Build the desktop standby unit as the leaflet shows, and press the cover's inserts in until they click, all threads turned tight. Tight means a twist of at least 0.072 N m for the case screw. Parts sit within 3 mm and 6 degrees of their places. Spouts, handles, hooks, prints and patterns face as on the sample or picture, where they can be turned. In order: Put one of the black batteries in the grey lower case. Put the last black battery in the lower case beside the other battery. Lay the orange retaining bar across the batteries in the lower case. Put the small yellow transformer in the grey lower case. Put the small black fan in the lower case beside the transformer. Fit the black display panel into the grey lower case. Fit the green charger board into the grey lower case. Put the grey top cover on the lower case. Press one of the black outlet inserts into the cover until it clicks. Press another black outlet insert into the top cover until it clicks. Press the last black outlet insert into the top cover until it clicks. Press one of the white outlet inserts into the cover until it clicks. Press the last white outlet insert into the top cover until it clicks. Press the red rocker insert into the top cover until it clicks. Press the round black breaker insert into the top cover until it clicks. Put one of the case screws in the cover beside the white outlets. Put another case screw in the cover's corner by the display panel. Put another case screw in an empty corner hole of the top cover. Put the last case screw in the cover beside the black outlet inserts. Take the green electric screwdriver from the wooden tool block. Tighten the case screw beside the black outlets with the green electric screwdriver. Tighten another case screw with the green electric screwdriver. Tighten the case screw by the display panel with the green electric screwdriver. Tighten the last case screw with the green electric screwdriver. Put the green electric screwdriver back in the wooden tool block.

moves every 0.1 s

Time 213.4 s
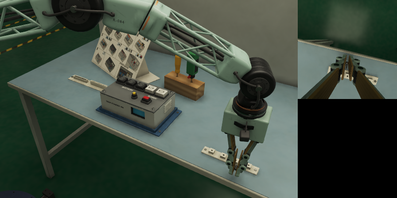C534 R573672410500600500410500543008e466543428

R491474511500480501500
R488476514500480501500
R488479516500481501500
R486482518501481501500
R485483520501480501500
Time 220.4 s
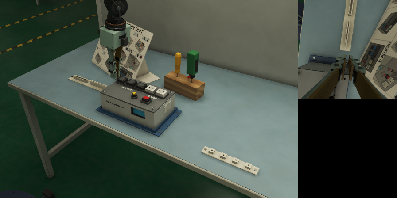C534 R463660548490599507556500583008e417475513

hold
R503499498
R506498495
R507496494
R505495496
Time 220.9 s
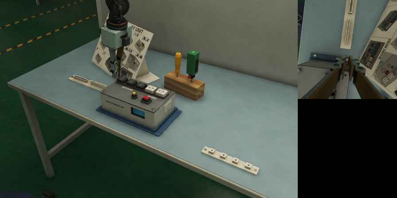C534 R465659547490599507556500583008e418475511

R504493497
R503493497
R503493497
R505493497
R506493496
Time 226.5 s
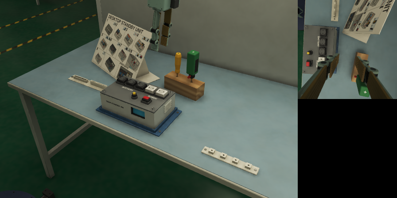C534 R519618541492600505561501579058e428480499

R558497499498502495500
R559500499498502495500
R555502499498502495500
R549504500498502495500
R535507500
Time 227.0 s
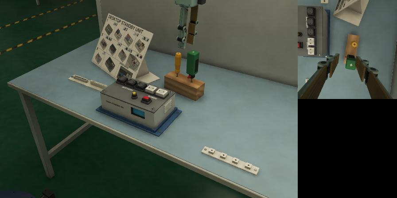C534 R547617541496600501564502577058e443502501

R522509500499501496500
R510506500
hold
hold
R500501500
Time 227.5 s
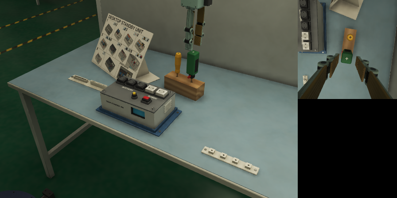C534 R553619541499600500564501577058e446507502

hold
hold
R501505499
R502511498500501499500
R502521497
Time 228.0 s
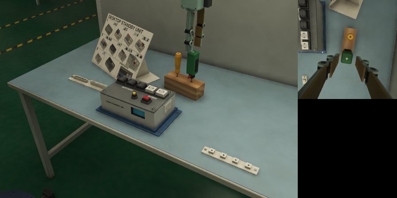C534 R553620540500600500564500577058e446507502

R501526498501501499500
R500531499
R500530499
R500526500
R500522500
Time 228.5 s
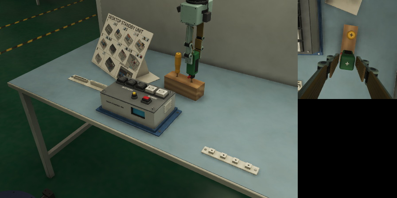C534 R554636540501600501565499576058e448512502

R500516500
R500512500
R500506500
hold
hold
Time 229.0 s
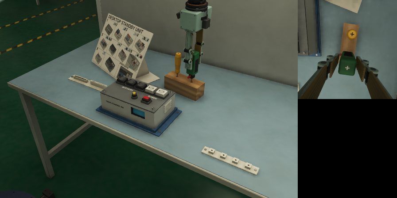C534 R554641540501600501565499576058e449514503

R500500500500500500460
R500500500500500500460
R500500500500500500460
R500500500500500500460
R500500500500500500460
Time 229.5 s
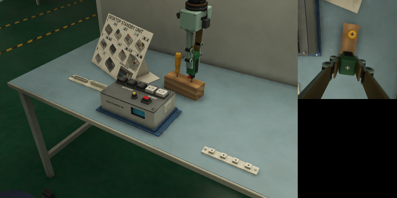C534 R554641540501600501565499576041e449514503

R500500500500500500490
R500500500500500500490
R500500500500500500490
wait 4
R500495500
R500487500
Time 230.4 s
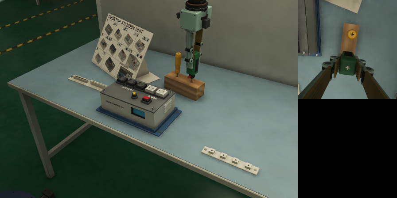C534 R554641540501600501565499576041e449513503

R500472500
R500462500
R499456500
R497456500
R489461500
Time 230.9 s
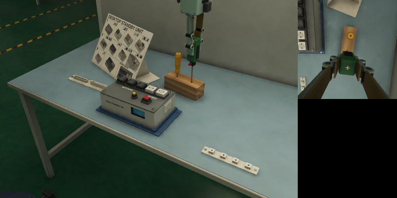C534 R553622540501600501565498576041e445505501

R479469501
R465475501499500501500
R456478501
R450483500
R448487500
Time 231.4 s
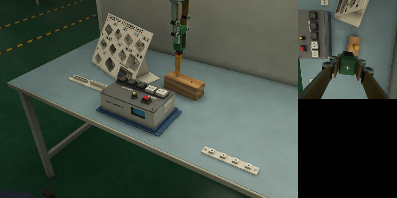C534 R535610540503600500565498576041e430483500

R447490500
R446492501
R446494501
R447496501
R447497501
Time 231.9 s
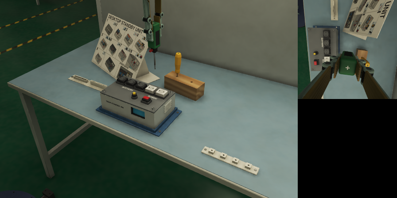C534 R510607540503600501565498576041e411463498

R447498501
R447500500
R449501500
R456504500
R466507501
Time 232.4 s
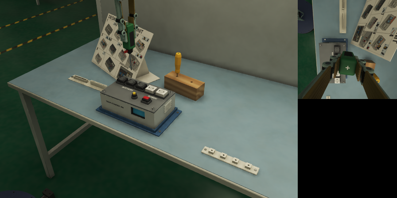C534 R480608540503600500565498576041e395451497

R480510501500500503500
R491510500
R498506500
R500502500
hold
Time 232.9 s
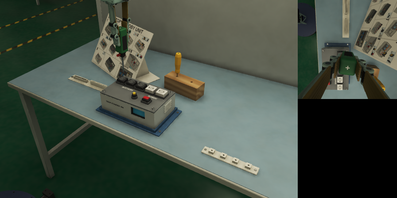C534 R474612540500600500565500576041e395451498

hold
R500502500
R501505499
R501506499
R501505499
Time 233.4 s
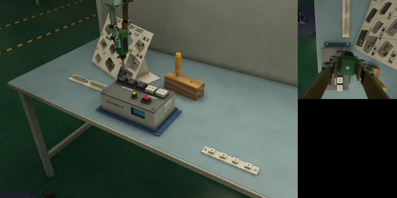C534 R475614540500600500565500576041e396452498

R500504500
R500504500
R499504500
R500505500500500499500
R500507500
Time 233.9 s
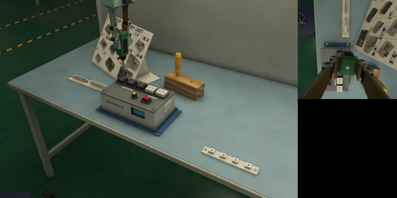C534 R475615540500600501565499576041e397452499

R500508500
hold
hold
R500508500
hold
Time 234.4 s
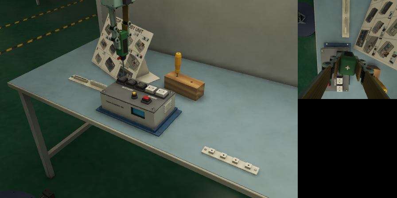C534 R475615540500600501565500576041e397452499

R500509500
hold
hold
hold
hold
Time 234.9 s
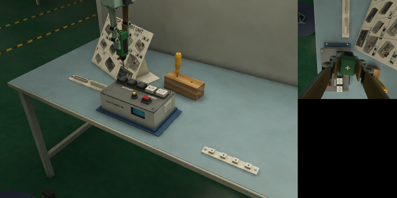C534 R475616540500600501565499576041e397453499

hold
R500509500
hold
hold
hold
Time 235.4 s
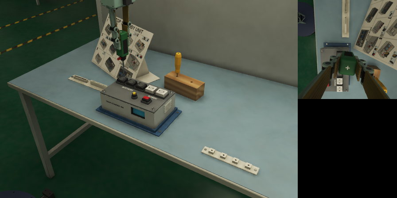C534 R475616540500600501565499576041e397453499

hold
R500509500
hold
hold
hold
